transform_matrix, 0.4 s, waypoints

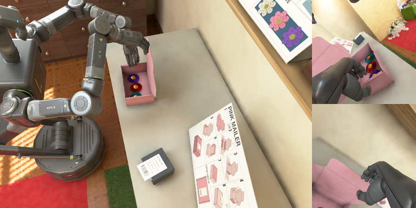R 613 -23 1127, 25 0 -97, 97 1 25, 32, tips 15 23 124, 21 70 125, 4 70 125, -13 71 122, -27 74 109. L 568 125 892, 9 -22 -97, -4 97 -23, 32, tips 15 -23 124, 21 -71 125, 4 -70 125, -12 -71 122, -27 -73 109. Base. Camera 553 -780 1878, 10 52 -85, 98 -17 1
right matrix: -0.007 0.968 0.250 0.613 1.000 0.008 -0.003 -0.023 -0.004 0.250 -0.968 1.127; gripper: 0.032; thumb: 0.015 0.023 0.124; index: 0.021 0.070 0.125; middle: 0.004 0.070 0.125; ring: -0.013 0.071 0.122; little: -0.027 0.074 0.109
left matrix: -0.995 -0.038 0.093 0.568 -0.058 0.973 -0.224 0.125 -0.082 -0.228 -0.970 0.892; gripper: 0.032; thumb: 0.015 -0.023 0.124; index: 0.021 -0.071 0.125; middle: 0.004 -0.070 0.125; ring: -0.012 -0.071 0.122; little: -0.027 -0.073 0.109
base: 0.000 0.000 0.000

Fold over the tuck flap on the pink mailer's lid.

right matrix: -0.006 0.963 0.268 0.665 1.000 0.006 0.001 -0.019 -0.001 0.268 -0.963 1.086; gripper: 0.025; thumb: 0.015 0.027 0.124; index: 0.021 0.065 0.125; middle: 0.004 0.065 0.125; ring: -0.013 0.066 0.122; little: -0.027 0.069 0.109
left matrix: -0.995 -0.036 0.098 0.573 -0.057 0.974 -0.220 0.122 -0.088 -0.224 -0.971 0.858; gripper: 0.025; thumb: 0.015 -0.027 0.124; index: 0.021 -0.066 0.125; middle: 0.004 -0.065 0.125; ring: -0.012 -0.065 0.122; little: -0.027 -0.068 0.109
